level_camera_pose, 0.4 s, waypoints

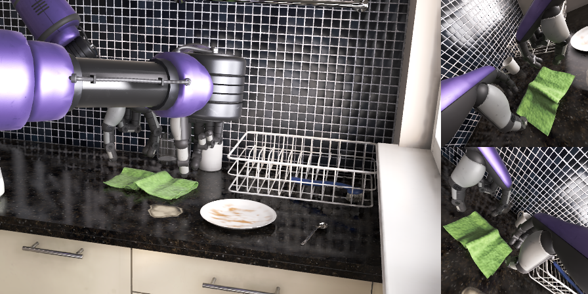R -76 531 1672, 0 100 2, 19 -2 98, 42, tips 26 48 218, 41 116 219, 11 116 219, -17 70 116, -38 68 104. L -255 530 1781, 1 100 0, -82 0 -57, 94, tips 26 -22 218, 42 -142 219, 11 -142 219, -17 -70 116, -37 -68 104. Camera 614, 1 27 96, 100 -4 0
R481633668500600502519498598042t500500500i500500500m500500500r500500500l500500500 L436633695501600500418500443094t500500500i500500500m500500500r500500500l500500500

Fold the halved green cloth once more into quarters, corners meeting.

R481633672500600501518499598042i500499500l501500499 L435633697500600500428500431094l501500499
